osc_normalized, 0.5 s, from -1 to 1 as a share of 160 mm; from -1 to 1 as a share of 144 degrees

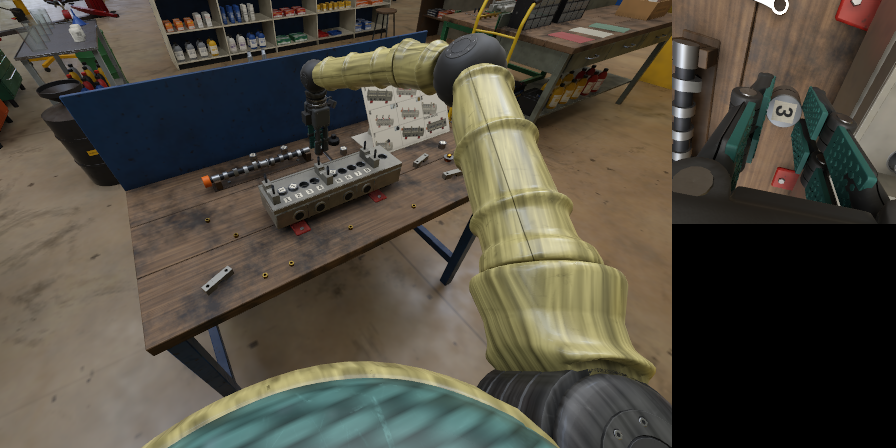R 975 -316 129, 2 -1 -100, -99 -15 -2, 27. Base. Camera 125 -32 671, 63 -26 -73, -38 -92 0

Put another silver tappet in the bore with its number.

[-0.537, 0.373, 0.487, 0.000, 0.000, 0.000, 0.60, 0.000, 0.000, 0.000]
